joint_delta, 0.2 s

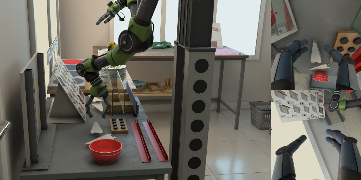R joints 87 -6 139 55 -107 -146, 274 -434 425, 64 56 -53, -46 83 31, 52, tips 0 -35 145, 12 34 147, -12 34 147. L joints -50 17 52 15 -105 47, 320 -61 11, 9 25 -96, -99 15 -6, 44, tips 0 31 145, 12 -30 147, -12 -30 147. Torso joints 796. Base. Camera 395 1522 591, -15 -95 -28, -99 15 2

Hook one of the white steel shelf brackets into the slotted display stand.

R500500500500500500501t500500500i500500500m500500500 L530454570474466463501t500500500i500499500m500499500 B500500500
